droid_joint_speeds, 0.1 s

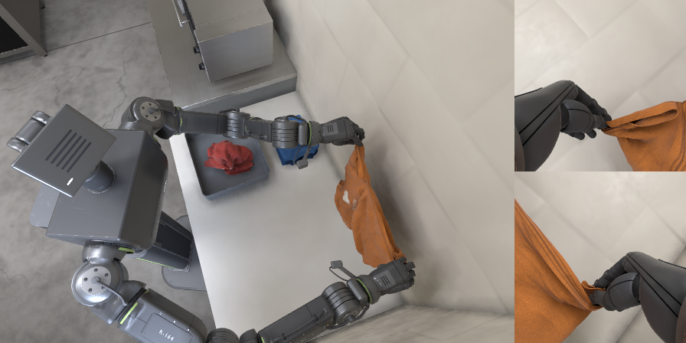R joints 72 32 -71 65 46 -8 26, 772 -123 439, 66 34 -67, 60 31 74, 0, tips 14 33 105, 18 46 106, 3 44 107, -11 38 103, -23 40 92. L joints 47 22 -27 109 -6 -70 37, 662 171 525, 73 7 -68, -67 -6 -74, 0, tips 10 -42 103, 19 -44 106, 2 -45 107, -11 -38 102, -23 -40 92. Torso joints 899. Base. Camera 450 -215 1208, -7 39 -92, 100 6 -5

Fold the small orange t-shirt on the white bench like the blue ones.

[-0.33, 0.13, 0.19, 0.23, -0.18, -0.07, 0.01, 1.00, 0.000, 0.000, 0.000, 0.000, 0.000, 0.000, 0.000, 0.000, 0.000, 0.000, 0.000, 0.000, 0.000, 0.000, 0.000, -0.37, 0.25, 0.01, 0.28, 0.37, 0.27, -0.05, 1.00, 0.000, 0.000, 0.000, 0.000, 0.000, 0.000, 0.000, 0.000, 0.000, 0.000, 0.000, 0.000, 0.000, 0.000, 0.000, 0.002, 0.000, 0.000, 0.00]
